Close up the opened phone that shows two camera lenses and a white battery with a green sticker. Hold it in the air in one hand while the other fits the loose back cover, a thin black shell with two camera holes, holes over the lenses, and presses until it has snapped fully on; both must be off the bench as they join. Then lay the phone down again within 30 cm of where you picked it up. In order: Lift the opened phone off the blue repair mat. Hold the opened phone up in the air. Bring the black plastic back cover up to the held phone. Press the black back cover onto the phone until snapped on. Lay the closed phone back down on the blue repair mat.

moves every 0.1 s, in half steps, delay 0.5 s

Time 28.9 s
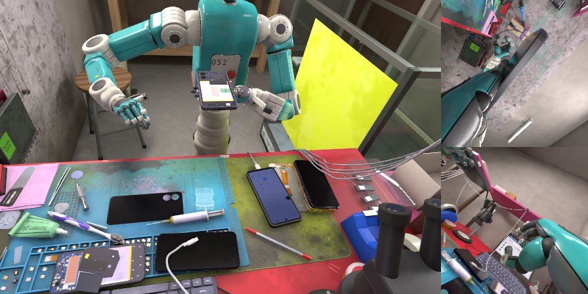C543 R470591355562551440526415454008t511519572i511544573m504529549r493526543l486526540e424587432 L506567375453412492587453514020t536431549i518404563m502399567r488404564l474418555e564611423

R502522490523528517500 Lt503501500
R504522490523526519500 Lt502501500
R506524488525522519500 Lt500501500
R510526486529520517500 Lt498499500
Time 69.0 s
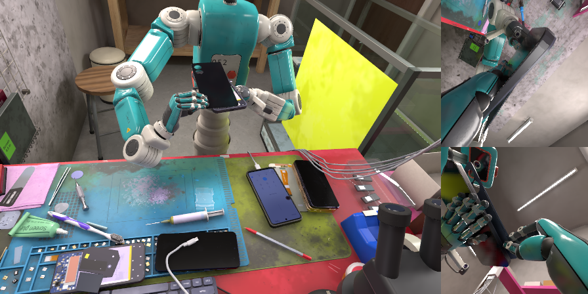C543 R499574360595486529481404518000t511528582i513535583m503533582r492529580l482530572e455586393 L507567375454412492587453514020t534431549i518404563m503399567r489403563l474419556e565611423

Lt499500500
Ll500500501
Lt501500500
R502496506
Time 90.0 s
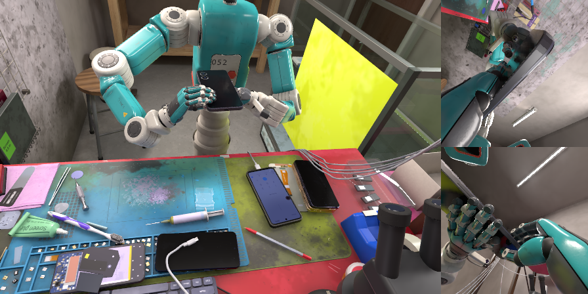C543 R502575365598501521502400495013t510519582i514542583m502542583r492542581l482544572e442583399 L506567375453412500588453499018t532430549i518405564m503399567r488405564l474419556e563609420

Rt504530484i499487493m501494496r501496499
Rt505533479i499484491m501492495r501495498 Lt500500501
Ri499483491l502498499
Rm500492496
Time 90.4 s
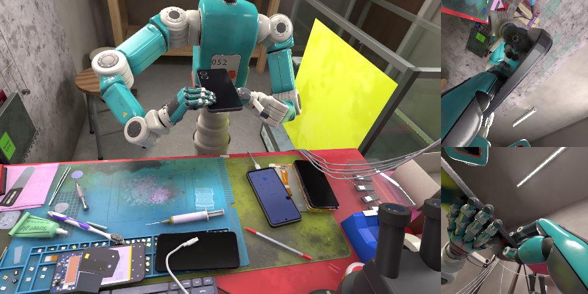C543 R502575365598501521502400495007t510520583i514536584m502536584r491537581l482539572e442583399 L506567375453412500588453499018t531430549i518405564m503399567r488405564l474420557e563609420

Ri499482490 Lt501501500
R500496504
R498490504500502500500t503531480 Lt502501500
R492482504500506500500
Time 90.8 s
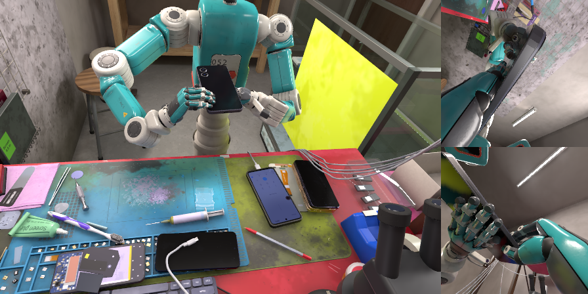C543 R502575365598501521502400496003t511522582i513535583m503536582r492535580l481534573e442583399 L506567375453412500588453499018t531430549i518405564m503399567r488405564l474420558e563609420

R484472505500512500500 Ll500499498
R474472505500518500500 Lt503500500
R460484507500524500500
R450500506500530500500 Lt502500500
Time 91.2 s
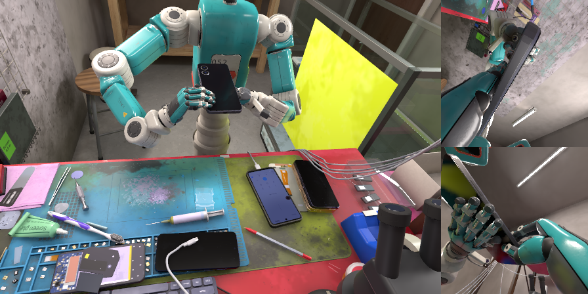C543 R502575365598501521502400496003t511523582i513536583m504536582r492535580l482534572e442583399 L506567375453412500588453499018t532430549i518405564m503399567r488405564l474420558e563609419

R444510506500532500500
R442512506498534500500
R440512506498534500500 Lt501500500
R440514504500534500500
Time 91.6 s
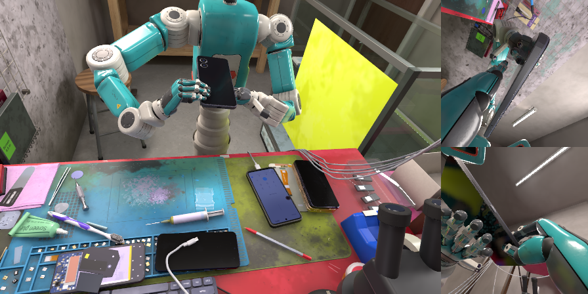C543 R499571365599502513502400496003t511523582i513536583m504536583r492535580l482534572e437581402 L506567375453412501588453500019t534431549i518405564m503399567r488405564l474420558e563609419

R440516502500532500500
R438516502500532500500
R438514502500534500500 Lt499500500
R440514504498534500500
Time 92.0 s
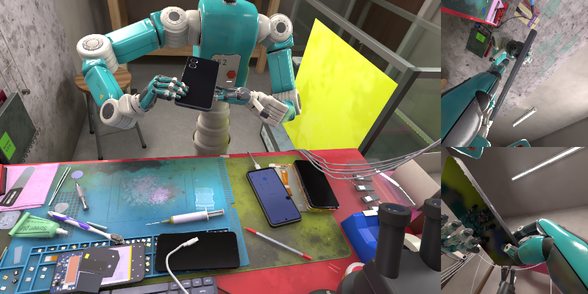C543 R487572365599502489501400496003t511523582i513536583m504536583r492535580l482534572e429579412 L506567375453412501588453500019t536431549i518405564m503399567r488405564l474420557e563609419

R442518504498534500500
R446520504500534500500
R454522504500532500500t502531481i499482490r500495498l502497499 Lt500499500
R460524507500532500500 Lt499499500
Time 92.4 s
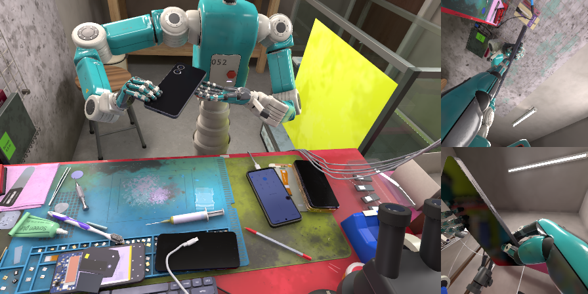C543 R473576364594502466501400496003t511523582i513536583m504536583r492535580l482534572e424575420 L506567375453412501588453499020t538432549i518405564m503399567r488405564l474420557e563609419

R464526509500534500500 Lt501500500
R470528509500534500500 Lt500501500
R476530509498534500500 Lt501500500
R480532511498534502500r502494497 Lt499500500
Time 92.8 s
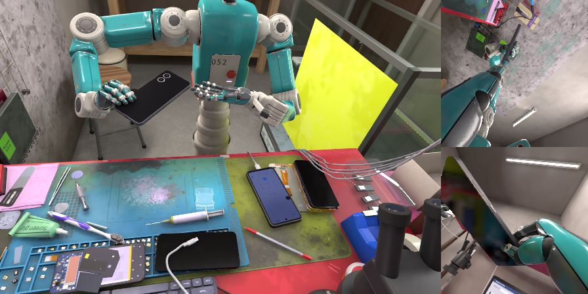C543 R460580364582502443500400497003t511523582i513536583m504536583r492535580l482534572e422572426 L506567375453412501588453500020t537432549i518405564m503399567r488405564l474419557e563609419

R484534511500532500500
R490536512500532500500
R496538514498534500500i498483491r500495497
R498538514498534500500 Lt501500500
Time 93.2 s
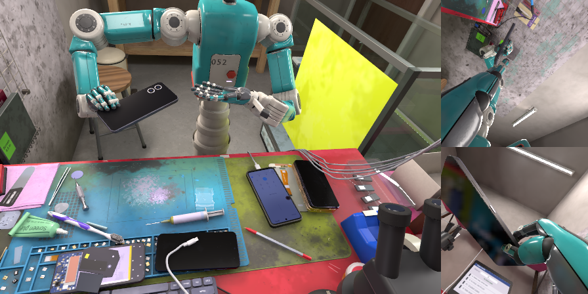C543 R451586364566502425499400497003t511523582i514536583m504535583r491534580l483534572e421570428 L506567375453412501588453500020t537431549i518405564m503399567r488405564l474419557e563609419

R502540514500532500500
R504542514500532500500
R504542514498534500500
R504544514498534500500e517542481
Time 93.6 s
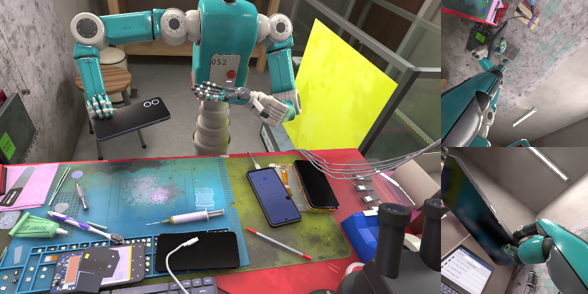C543 R446595366543502410500400498003t511523582i514536583m504535582r492534580l483534572e421574427 L506567375453412501588453499019t536431549i518405564m503399567r488405564l474419557e563609419

R504548514500534500500
R504554510500530500500
R506570504498524500500
R506566500498518500500e538568497
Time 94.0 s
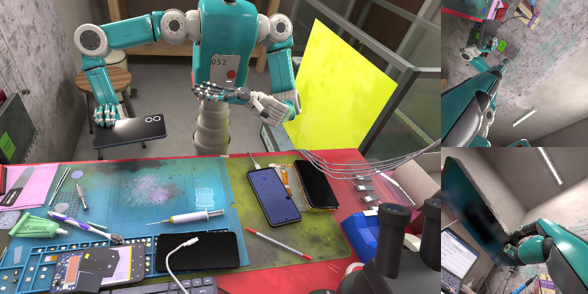C543 R446603368523501403499400498003t511523582i514536583m504535582r491534580l483534572e422578426 L506567375453412500588453500020t537432549i518405564m503399567r488405564l474419557e563609419

R504538502500510500500
hold
hold
hold
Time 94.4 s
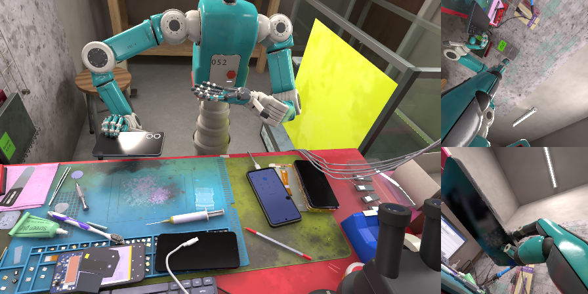C543 R445614371499501400499400499003t511522582i514536583m504535582r491534580l483533572e426588423 L506567375453412500588453500020t537432549i518405564m503399567r488405564l474419557e563609419

hold
hold
hold
R500496500
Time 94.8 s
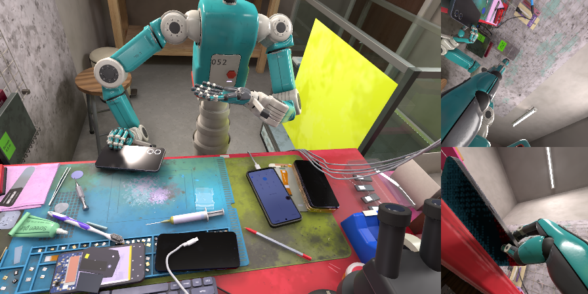C543 R446623371491500400500400500003t511522582i514536583m504535582r491534580l483533572e431597423 L506567375453412501588453500020t537432549i518405564m503399567r488405564l474419557e563609419

hold
hold
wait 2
R502502504498500504500
R500508504496498508500
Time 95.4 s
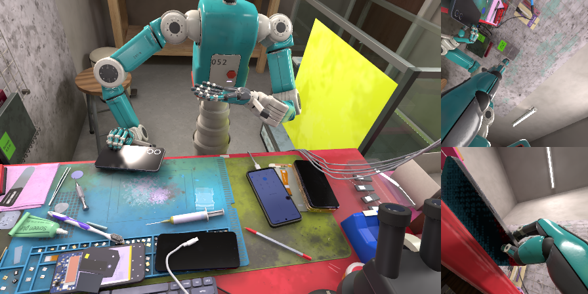C543 R446623370491501400500400499003t511522582i514536583m504535582r491534580l483533572e431596423 L506567375453412501588453499020t537432549i518405564m503399567r488405564l474419557e563609419

R500512504496498510500t501531481m499493497r502494497l501497498
R500512504498498508500
R502510502e510516508
R502510502498500502500m500495497r501496498l501498499
hold
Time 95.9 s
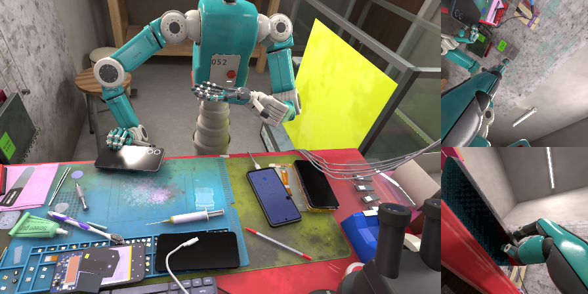C543 R446623370491500400502400500003t511522582i514536583m504535582r491534580l483533572e432597423 L506567375453412501588453500020t537432549i518405564m503399567r488405564l474419557e563609419

hold
hold
R500498502t500518493i499491496m500497499r500498499l501499499
R498500502502500500500t501500500i500499500m500499500r499500500l500499500
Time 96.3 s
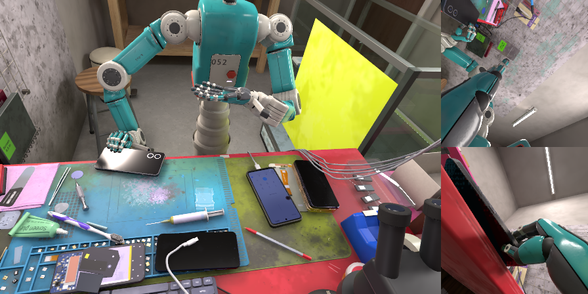C543 R445626370493498400506400502003t511522582i514536583m503535583r492534580l482533572e433599423 L506567375453412501588453500020t537432549i518405564m503399567r488405564l474419557e563609419

Rt500498500i500502500m500502500r500502500l499502500
Rt499496500i500504500m500504500r500504500l499504500
R502498500t499493499i500509499m500510499r501508500l499510500
R502498504t499495500i500509499r500508500l500510500
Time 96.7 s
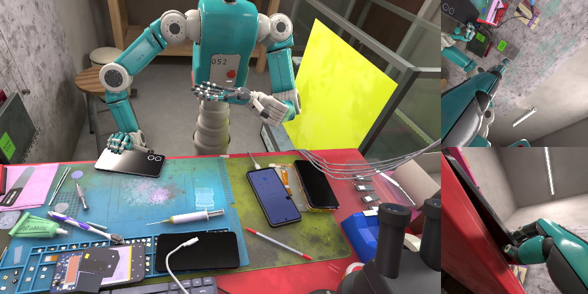C543 R445627371492497400507400502003t510522582i514536583m503536583r493535580l482534572e434601424 L506567375453412501588453499020t537432549i518405564m503399567r488405564l474419557e563609420

R503496522504502498500t500498500i499505500m500505500r499506500e489498516
R505496538510502498500t500501500l500504500e481490527
R507494534520500497500l500502500e475476525
R505492520530500495500
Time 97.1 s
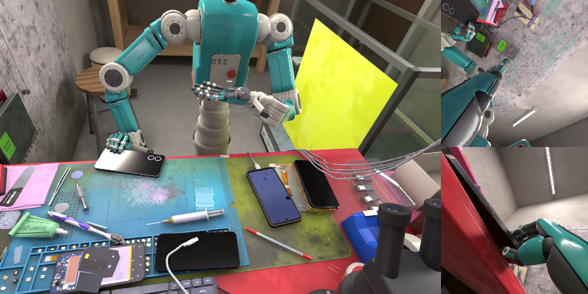C543 R445627371492498400507400501010t511519582i515539583m502539583r493538580l482537572e434600424 L506567375453412501588453500020t537432549i518405564m503399567r488405564l474419557e563608419

R506490510534502495500
R506490506536502495500
R506490504536502495500
R504492502534502495500
